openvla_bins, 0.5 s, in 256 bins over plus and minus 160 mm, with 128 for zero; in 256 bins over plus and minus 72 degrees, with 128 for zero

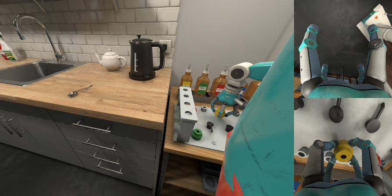R 375 75 537, 0 84 55, -73 -38 57, 36, tips 0 -23 123, 25 0 122, 0 26 122, -25 0 122. L -530 118 45, 0 84 54, 68 -40 61, 126, tips 0 73 123, 73 0 123, 0 -73 123, -73 0 123. Base. Head -47 33. Camera 415, 0 -84 -54

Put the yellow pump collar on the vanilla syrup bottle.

103 36 136 128 128 128 43 128 128 128 128 128 128 128 128 128 128 128 128 128 128 128 128 128 128 255 128 128 128 128 128 128 128 128 128 128 128 128 128 128 128 128 128
